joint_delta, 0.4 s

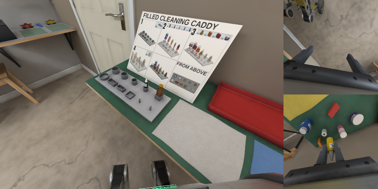R joints 93 138 -64 83 82 -97 3, 0 -727 159, 17 -30 -94, 87 50 -1, 22. L joints -64 82 91 122 102 -115 27, 272 419 136, 0 0 -100, 0 100 0, 110. Torso joints 274. Base. Head -5 48. Camera 118 -7 346, 67 -6 -74, -9 -100 0

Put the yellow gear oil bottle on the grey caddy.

R515503492696530475675496 B500500500
